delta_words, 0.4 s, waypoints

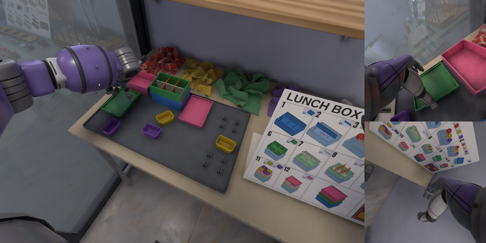R 327 285 -8, -9 55 -83, 68 64 36, 46, tips 15 16 124, 21 78 125, 4 78 125, -12 79 122. L -252 510 503, 0 100 0, 89 0 -45, 65, tips 16 8 124, 16 -102 125, 6 -44 74, -10 -40 66. Base. Head 24 54. Camera 566, 0 81 59, 100 0 0

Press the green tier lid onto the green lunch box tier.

R right 0 close 1t500500501i500500500m500500500r500500500 L left 1 down 8 ccw 1 close 1t500500500i500500500m500500499r500500500 B500500500 E500500
